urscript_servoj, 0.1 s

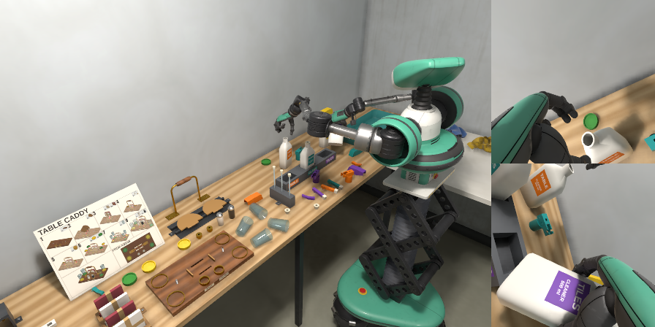R joints 73 57 -80 113 37 -64 27, 539 -205 178, 23 -37 -90, 87 50 2, 77, tips 16 1 125, 24 92 125, 6 93 125, -10 43 56, -22 41 51. L joints 97 16 -100 59 65 -65 64, 681 80 225, 0 0 -100, -98 -21 0, 59, tips 15 -10 124, 23 -83 126, 6 -83 126, -10 -41 65, -21 -39 59. Torso joints 315. Base. Camera -483 1370 1100, 65 -55 -52, -68 -73 -7
servoj([1.2752, 1.0005, -1.3993, 1.9788, 0.6490, -1.1159, 0.4768]) # right
rq_move(51) # right
set_thumb([0.016, 0.001, 0.125]) # right
set_index([0.024, 0.092, 0.125]) # right
set_middle([0.006, 0.093, 0.125]) # right
set_ring([-0.010, 0.043, 0.056]) # right
set_little([-0.022, 0.041, 0.051]) # right
servoj([1.6920, 0.2751, -1.7446, 1.0331, 1.1262, -1.1300, 1.1176]) # left
rq_move(99) # left
set_thumb([0.015, -0.010, 0.124]) # left
set_index([0.023, -0.083, 0.126]) # left
set_middle([0.006, -0.083, 0.126]) # left
set_ring([-0.010, -0.041, 0.065]) # left
set_little([-0.021, -0.039, 0.059]) # left
set_torso([0.315])
set_base([0.000, 0.000, 0.0000])

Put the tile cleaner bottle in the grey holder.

servoj([1.3028, 0.9968, -1.4498, 2.0212, 0.5790, -1.0850, 0.4012]) # right
rq_move(91) # right
set_thumb([0.016, 0.022, 0.125]) # right
set_index([0.023, 0.081, 0.127]) # right
set_middle([0.006, 0.081, 0.124]) # right
set_ring([-0.011, 0.042, 0.056]) # right
set_little([-0.021, 0.041, 0.051]) # right
servoj([1.6883, 0.2745, -1.7460, 1.0312, 1.1250, -1.1268, 1.1185]) # left
rq_move(100) # left
set_index([0.024, -0.083, 0.126]) # left
set_middle([0.006, -0.083, 0.125]) # left
set_torso([0.317])
